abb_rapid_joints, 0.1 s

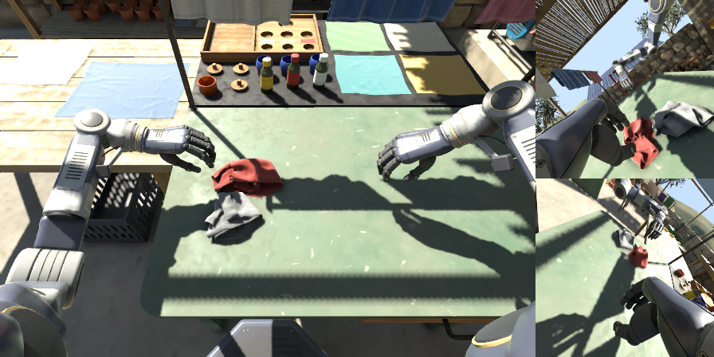R joints 65 65 -72 76 98 -92 -77, 467 -306 893, 0 0 -100, 8 100 0, 30, tips 15 24 124, 21 69 126, 4 70 125, -13 70 121, -27 71 110. L joints 44 46 -47 61 104 -95 -86, 502 158 891, 0 -58 -82, 0 82 -58, 30, tips 15 -24 124, 21 -69 126, 4 -69 125, -12 -70 121, -27 -71 110. Torso joints 551. Base. Head 0 55. Camera 106 0 1401, 57 0 -82, 0 -100 0
T_ROB_R: MoveAbsJ [65.0,65.4,-72.3,76.2,97.9,-91.7,-76.6], vmax, fine, tool0;
T_ROB_R: g_MoveTo 30.4;
T_ROB_R: Set_thumb [15.2,24.1,124.1];
T_ROB_R: Set_index [20.7,69.4,125.5];
T_ROB_R: Set_middle [3.9,69.5,125.2];
T_ROB_R: Set_ring [-12.6,70.0,121.3];
T_ROB_R: Set_little [-27.2,71.5,109.7];
T_ROB_L: MoveAbsJ [43.8,45.6,-47.1,61.4,104.3,-95.2,-86.1], vmax, fine, tool0;
T_ROB_L: g_MoveTo 29.8;
T_ROB_L: Set_thumb [15.2,-24.4,124.3];
T_ROB_L: Set_index [20.7,-69.2,125.8];
T_ROB_L: Set_middle [4.2,-69.2,125.3];
T_ROB_L: Set_ring [-12.5,-69.7,121.5];
T_ROB_L: Set_little [-27.5,-71.3,109.6];
Set_torso [551.0];
Set_base [0.0,0.0,0.0];
Set_head [0.0,54.9];

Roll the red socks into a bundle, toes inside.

T_ROB_R: g_MoveTo 30.6;
T_ROB_R: Set_thumb [15.4,23.8,124.1];
T_ROB_R: Set_middle [4.0,69.6,125.2];
T_ROB_R: Set_ring [-12.5,69.3,121.3];
T_ROB_R: Set_little [-27.1,71.4,109.7];
T_ROB_L: MoveAbsJ [42.9,44.7,-45.5,53.4,106.9,-99.0,-93.8], vmax, fine, tool0;
T_ROB_L: g_MoveTo 29.6;
T_ROB_L: Set_thumb [15.5,-23.9,124.3];
T_ROB_L: Set_index [20.6,-69.1,125.8];
T_ROB_L: Set_middle [4.2,-69.1,125.3];
T_ROB_L: Set_ring [-12.5,-69.8,121.4];
T_ROB_L: Set_little [-27.4,-71.5,109.7];
Set_base [-0.1,0.0,0.0];
